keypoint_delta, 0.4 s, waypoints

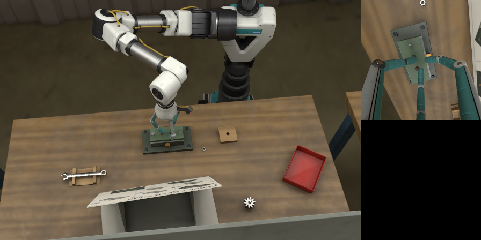R -68 1323 777, 0 100 0, -62 0 -78, 20, tips 0 -16 200, 14 8 200, -15 9 200. Base. Camera 1423, -1 85 53, 100 2 0

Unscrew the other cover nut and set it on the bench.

R443501510518500476479499527t500500500i500500500m500500500
